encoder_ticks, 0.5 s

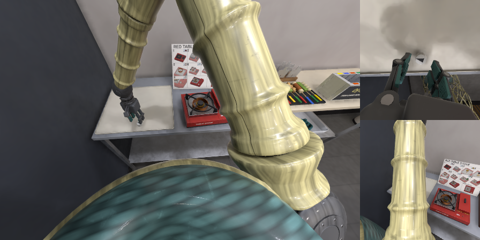R joints 135 -10 30 108 -30 -31 87, 636 96 72, 1 0 -100, -54 -84 -1, 53. Torso joints 613. Head -17 53. Camera 122 -23 654, 58 -18 -80, -30 -95 0
3581,1939,2390,3276,1706,1697,3036,53,613,1851,2647

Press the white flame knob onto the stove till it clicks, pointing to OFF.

3550,1925,2370,3269,1705,1726,3033,53,613,1851,2647
